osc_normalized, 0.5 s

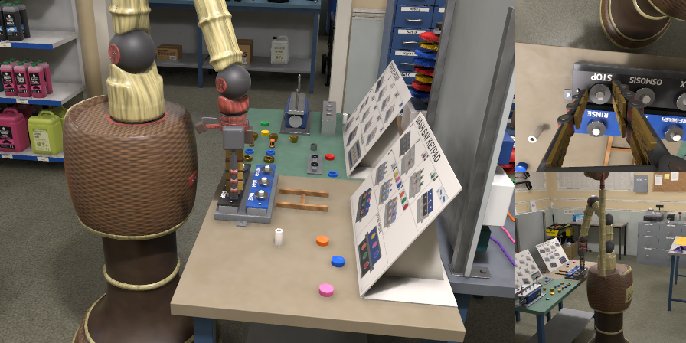R 390 -187 890, 1 1 -100, -28 96 0, 41. Base. Camera 736 -1306 1498, -22 87 -43, 97 26 2

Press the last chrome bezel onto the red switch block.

[-0.003, -0.001, 0.074, -0.005, 0.016, 0.000, 0.70, 0.000, 0.000, 0.000]
